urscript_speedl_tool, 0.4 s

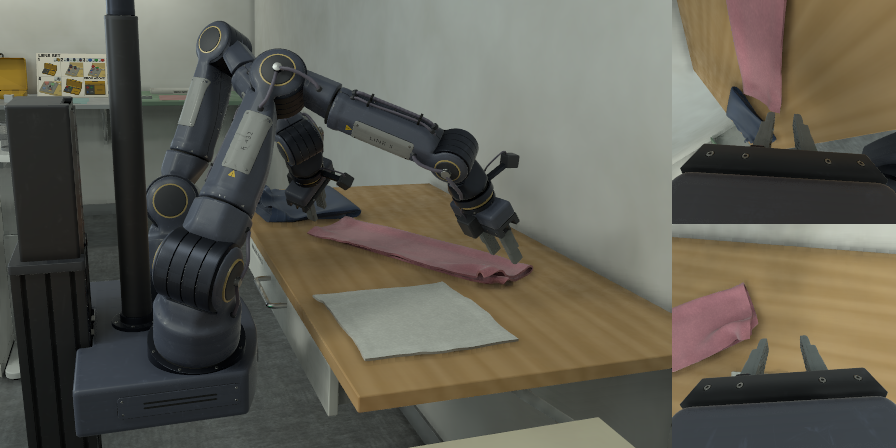R 310 384 1167, 51 81 29, 49 0 -87, 45. L -30 385 1424, 14 75 65, -50 62 -61, 26. Base. Camera 1354, 1 28 96, 100 -3 0

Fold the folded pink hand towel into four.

speedl(in_tool([-0.001, 0.004, 0.001, 0.00, 0.00, 0.00]), a=5) # right
rq_move(150) # right
speedl(in_tool([0.002, 0.001, -0.003, 0.00, 0.00, 0.00]), a=5) # left
rq_move(195) # left
set_base([0.000, -0.245, 0.005])
